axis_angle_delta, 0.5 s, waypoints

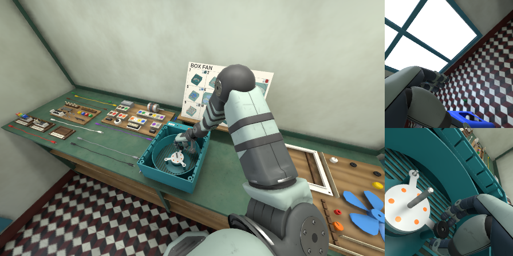R 516 -212 62, 1 1 -100, 84 55 1, 31, tips 13 18 105, 20 61 106, 5 61 106, -8 34 55. L 141 589 169, 0 0 -100, -63 -78 0, 81, tips 13 10 103, 18 -89 104, 3 -89 105, -11 -90 102. Base. Head -31 46. Camera 122 -41 654, 60 -36 -72, -52 -86 0

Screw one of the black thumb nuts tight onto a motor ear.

right position: 0.1 0.1 -0.1; gripper: 2.0; thumb: 0.0 0.7 0.0; index: 0.0 -0.6 0.0; middle: 0.0 -0.6 0.0; ring: 0.0 0.0 -0.1
left position: 0.0 0.0 0.0
base: 0.0 0.0 0.0
